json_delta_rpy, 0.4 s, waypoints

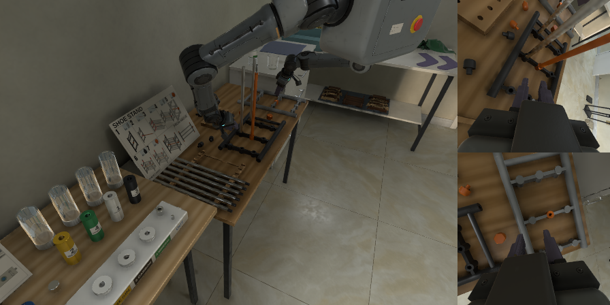R 597 -217 138, 36 -5 -93, 38 -90 19, 40. L 424 222 131, 22 -70 -68, -65 -63 43, 24. Base. Camera -514 846 862, 66 -42 -62, -54 -84 0

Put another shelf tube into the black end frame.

{"right": {"position": {"x": -0.1, "y": -0.1, "z": -0.2}}, "left": {"position": {"x": -55.4, "y": 67.6, "z": -37.5}, "rotation": {"roll": 13.9, "pitch": 31.2, "yaw": 19.6}}, "base": {"forward": 0.0, "left": 0.2, "turn_left": 0.0}}
